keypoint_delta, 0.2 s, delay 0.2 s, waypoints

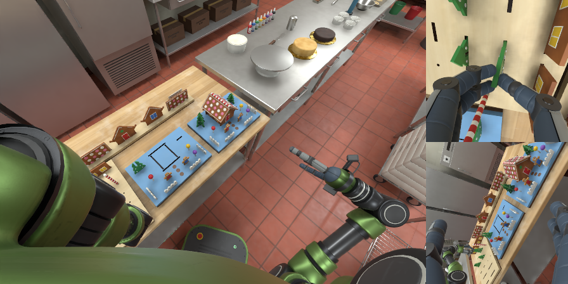R 286 526 254, -57 36 74, 60 80 7, 126, tips 0 -75 146, 12 74 147, -12 74 147. L -588 811 246, 10 99 -12, -67 16 72, 0, tips 0 8 144, 12 -9 146, -12 -9 146. Base. Camera 1773, 0 86 51, 100 0 0

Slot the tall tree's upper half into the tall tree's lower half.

R500500500t500500500 L501486500502499497496500503t500486492i500511495m500511495 B500500500
